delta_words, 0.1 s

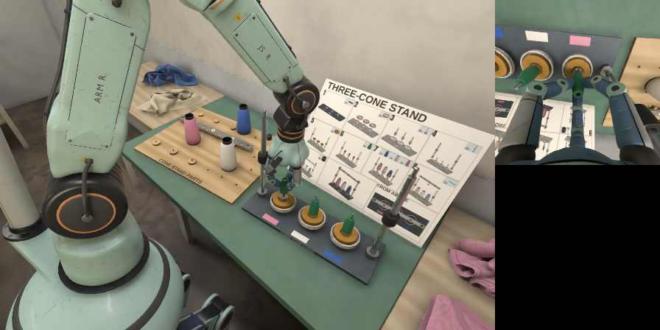R 90 509 504, 0 100 1, -46 -1 89, 16, tips 0 -14 146, 13 8 146, -15 8 146. Base. Camera 1397, -1 66 75, 100 1 0

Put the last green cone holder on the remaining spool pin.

R down 17 tipaway 0 close 15t500511495i484491491m515491491 B500500500
